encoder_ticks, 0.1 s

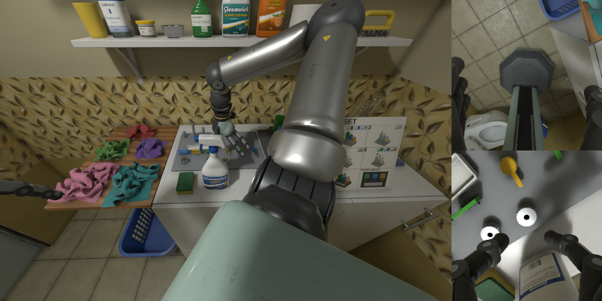R joints 2 125 -17 119 -64 24 -65, 349 -519 960, -5 -2 -100, -100 -4 6, 38, tips 0 -29 145, 23 102 129, 0 27 146, -23 98 133. L joints 143 10 -117 96 -69 50 -98, 484 28 1132, 0 0 -100, 0 -100 0, 126, tips 0 76 145, 23 -74 147, 0 -74 147, -23 -74 147. Torso joints 675. Base. Head -61 42. Camera 94 -76 1408, 36 -64 -68, -87 -49 0
2066,3469,1858,3397,1324,2319,1312,38,0,-29,145,23,102,129,0,27,146,-23,98,133,3672,2164,716,3139,1262,2614,938,126,0,76,145,23,-74,147,0,-74,147,-23,-74,147,675,0,0,2048,1359,2531

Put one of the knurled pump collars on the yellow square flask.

2081,3424,1811,3418,1355,2258,1325,38,0,-29,144,23,102,129,0,27,147,-23,102,129,3671,2164,714,3138,1262,2614,935,126,0,76,145,23,-74,147,0,-74,147,-23,-74,147,674,0,0,2048,1360,2531
